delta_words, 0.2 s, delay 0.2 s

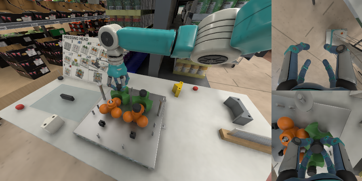R -78 282 340, 0 100 -1, 83 1 56, 29, tips 0 -21 121, 21 0 121, 0 21 122, -21 0 121. L -464 208 -84, 0 100 1, 39 -1 92, 54, tips 0 34 123, 33 0 123, 0 -34 123, -33 0 123. Base. Head -25 42. Camera 1222, 0 67 74, 100 0 0

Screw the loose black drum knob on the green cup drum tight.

R left 3 up 2 away 2 cw 7 close 15t500504499i493500498m499493497r507499498 L left 1 down 1 tipaway 0 open 1t500499500i500500500m500500500r500500500 B500500500 E500500
